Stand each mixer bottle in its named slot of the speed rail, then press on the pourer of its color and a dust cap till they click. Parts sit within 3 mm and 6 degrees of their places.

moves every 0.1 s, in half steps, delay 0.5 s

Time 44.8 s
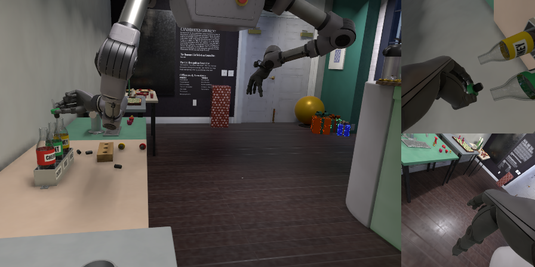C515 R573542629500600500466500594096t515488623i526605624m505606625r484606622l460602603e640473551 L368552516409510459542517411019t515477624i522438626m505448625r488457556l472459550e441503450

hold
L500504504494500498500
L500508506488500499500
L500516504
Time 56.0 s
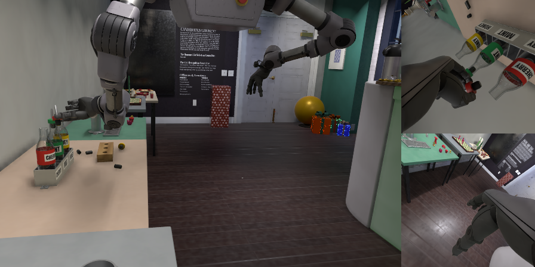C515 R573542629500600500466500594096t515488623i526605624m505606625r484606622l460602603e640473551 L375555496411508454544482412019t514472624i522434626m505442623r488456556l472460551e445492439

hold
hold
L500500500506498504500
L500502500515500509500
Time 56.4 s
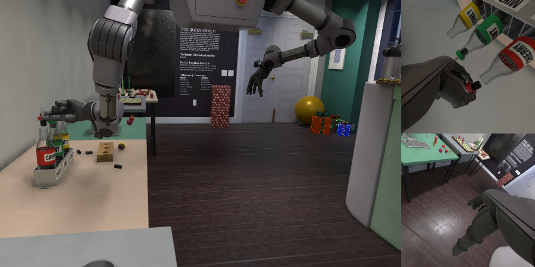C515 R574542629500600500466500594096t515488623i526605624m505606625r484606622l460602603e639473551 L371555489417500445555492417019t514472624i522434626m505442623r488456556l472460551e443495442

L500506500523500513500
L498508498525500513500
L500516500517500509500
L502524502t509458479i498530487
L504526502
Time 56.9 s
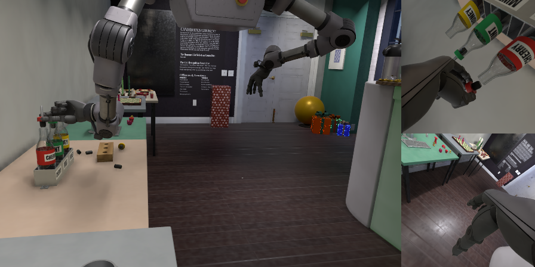C515 R573542629500600500466500594096t515488623i526605624m505606625r484606622l460602603e640473551 L371555489417500444556498417019t514472624i522434626m505442623r488456556l472460551e444496443

L504524502
L504520500t507458479m500512494
L504518498
L506520498
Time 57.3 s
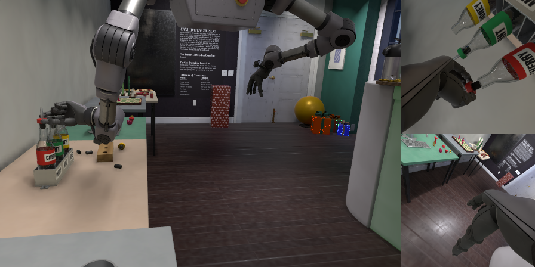C515 R573542629500600500466500594096t515488623i526605624m505606625r484606622l460602603e640473551 L371558489417501444555511417019t514472624i522434626m505442623r488456556l472460551e445499446

L506524498t507458479i498527490m500516491
hold
hold
hold
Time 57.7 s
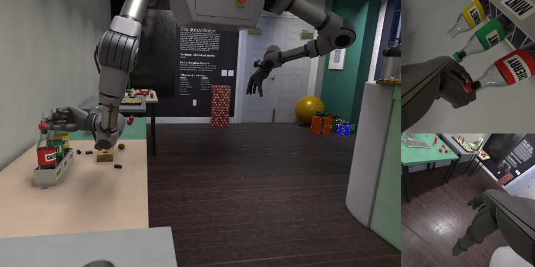C515 R573542629500600500466500594096t515488623i526605624m505606625r484606622l460602603e639473551 L371562489417500445555512417019t513472624i522434626m505442624r488456556l472460551e446502448

L506508498t504478493i499514496m500509496
L504496500t500501500i500501500m500501500
L502494500i500499500m500499500
hold
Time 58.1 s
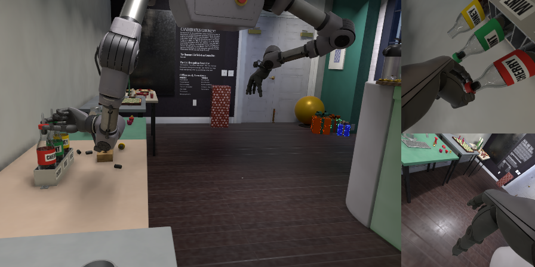C515 R573543629500600500466500594096t515488623i526605624m505606625r484606622l460602603e639473550 L371562489417499445555513417019t512472623i522433626m505441624r488456556l472460551e446502449

Lt499499500i500499500m500498500
Lt500500499
Lt500504499i500496499m500494500
Lt501507500i501493499m500490501r500502504l500502504
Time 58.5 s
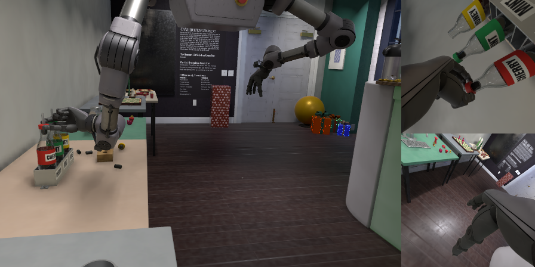C515 R574543629500600500466500594096t515488623i526605624m505606625r484606622l460602603e640473551 L372562489417501445555512417022t513474624i522432626m505441624r488456556l472460551e446501447

Lt502501501i500499499m500494501r500503506l501503505
L510500507t502501501i500499500m500494501r500503506l501502506
L527498517t502502501i500498500m500494500r500501506l500501504
L546500540498504494500i500498500l500500503
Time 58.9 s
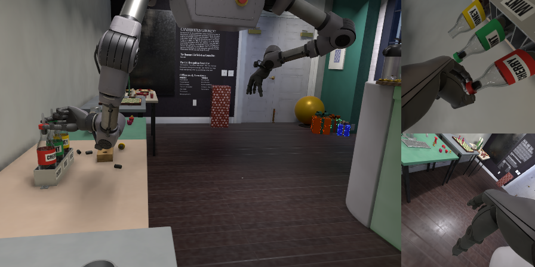C515 R573542629500600500466500594096t515488623i526605624m505606625r484606622l460602603e640473551 L372561489417501444555511417026t512475623i523430626m505438624r488456556l472460551e446501447

L561504563491512486500r500500503
L560512581485524477500
L549518586478532469500
L537522588472538463500
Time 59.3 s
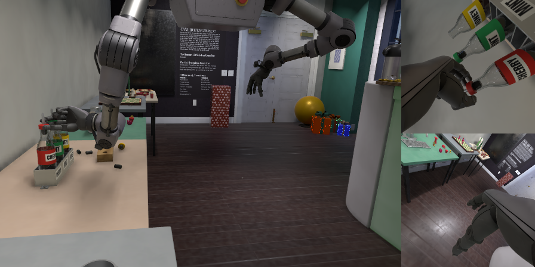C515 R573542629500600500466500594096t515488623i526605624m505606625r484606622l460602603e639473551 L374561491417501444555511417036t514479624i523426626m505428625r489460563l473462558e448502448

L528524585472540461500
L524526583472540459500
L522526583472540459500
L522524581474538461500
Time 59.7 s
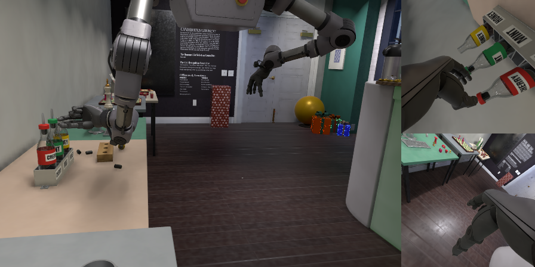C515 R574542629500600500466500594096t515488623i526605624m505606625r484606622l460602603e640473551 L384563504412508454546498411040t515481625i523425626m505426625r489460566l473462559e457503448

L520520573476534465500
L518518571478534467500
L516518569478532469500
L516520567478530469500
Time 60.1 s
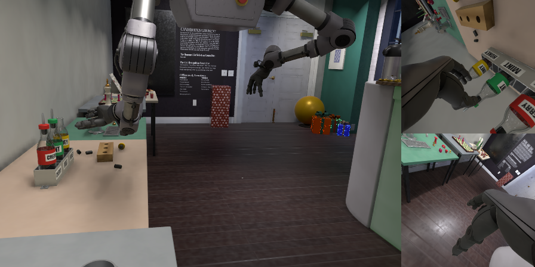C515 R573542629500600500466500594096t515488623i526605624m505606625r484606622l460602603e640473551 L390569522407525475517470406040t515481625i523425626m505426625r489460566l473462559e459503449

L518522573476534465500
L520524581472538461500
L523526587472540461500
L523526589472540459500
